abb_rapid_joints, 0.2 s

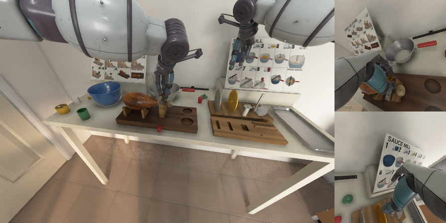R joints 147 45 -94 82 65 -100 81, 888 -369 243, -1 -1 -100, 64 -77 0, 59, tips 21 4 153, 21 112 155, 9 54 93. L joints 153 27 -107 107 76 -88 104, 754 14 141, -1 1 -100, -90 -43 0, 17, tips 22 -40 152, 33 -78 154, 9 -78 154. Torso joints 279. Base. Head 0 36. Camera 265 0 393, 80 0 -59, 0 -100 0
T_ROB_R: MoveAbsJ [146.5,45.3,-93.6,82.1,65.0,-99.5,80.5], vmax, fine, tool0;
T_ROB_R: g_MoveTo 58.8;
T_ROB_R: Set_thumb [21.5,3.7,153.4];
T_ROB_R: Set_index [20.9,111.7,154.6];
T_ROB_R: Set_middle [8.8,54.0,93.2];
T_ROB_L: MoveAbsJ [153.4,26.6,-106.8,107.2,76.3,-88.4,104.2], vmax, fine, tool0;
T_ROB_L: g_MoveTo 17.4;
T_ROB_L: Set_thumb [22.2,-39.8,152.2];
T_ROB_L: Set_index [33.1,-77.5,153.9];
T_ROB_L: Set_middle [9.2,-77.6,153.6];
Set_torso [279.3];
Set_base [0.0,0.0,0.0];
Set_head [0.0,36.5];

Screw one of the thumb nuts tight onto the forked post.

T_ROB_R: MoveAbsJ [146.6,45.3,-93.6,82.2,65.0,-99.6,80.5], vmax, fine, tool0;
T_ROB_R: g_MoveTo 58.6;
T_ROB_R: Set_thumb [21.5,4.0,153.4];
T_ROB_R: Set_index [21.0,111.9,154.6];
T_ROB_R: Set_middle [8.8,53.9,92.5];
T_ROB_L: MoveAbsJ [151.4,34.5,-104.4,111.3,73.2,-72.5,78.3], vmax, fine, tool0;
T_ROB_L: g_MoveTo 2.3;
T_ROB_L: Set_thumb [22.2,-48.4,150.1];
T_ROB_L: Set_index [33.1,-72.7,153.0];
T_ROB_L: Set_middle [8.2,-72.8,151.8];
Set_base [0.1,-0.1,0.0];
